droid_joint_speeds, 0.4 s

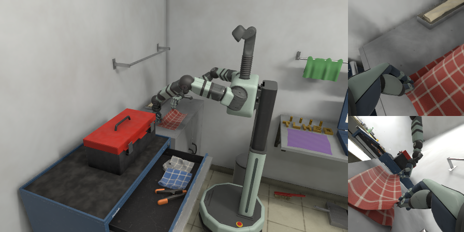R joints 89 42 51 72 -19 -43 -95, 569 -133 955, 12 52 -85, 20 82 53, 0, tips 9 33 106, 17 40 105, 3 43 106, -11 38 102. L joints 111 10 23 68 5 -36 4, 591 93 954, -47 -39 -80, -87 6 48, 0, tips 13 -34 105, 18 -42 106, 3 -39 106, -11 -38 102. Torso joints 798. Base. Camera -22 1515 1734, 30 -85 -44, -94 -35 2

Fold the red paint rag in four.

[-0.09, -0.07, -0.01, -0.13, -0.03, -0.02, -0.02, 1.00, 0.000, 0.000, 0.000, 0.000, 0.000, 0.000, 0.000, 0.000, 0.000, 0.000, 0.000, 0.000, -0.15, -0.05, 0.00, -0.18, -0.02, -0.05, 0.00, 1.00, 0.000, 0.000, 0.000, 0.000, 0.000, 0.000, 0.000, 0.000, 0.000, 0.000, 0.000, 0.000, 0.000, 0.000, 0.000, 0.000]
